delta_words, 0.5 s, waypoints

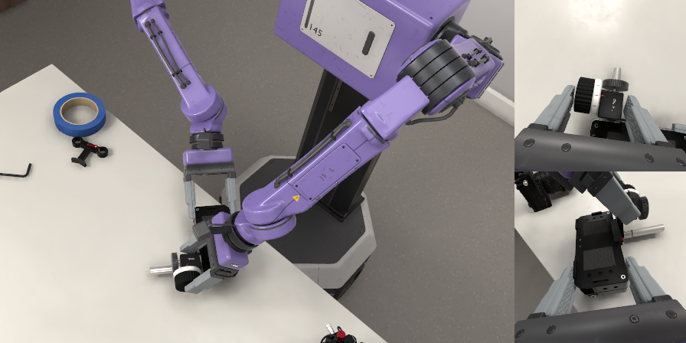R 59 1025 666, 16 53 -83, -98 0 -19, 70. L 26 1009 529, -56 82 -10, -18 -1 98, 70. Camera 1840, 12 79 60, 99 -14 0

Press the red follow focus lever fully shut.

R left 1 near 1 cw 1 close 10 L right 10 up 25 near 5 tipnear 5 cw 6 tipleft 3 open 24
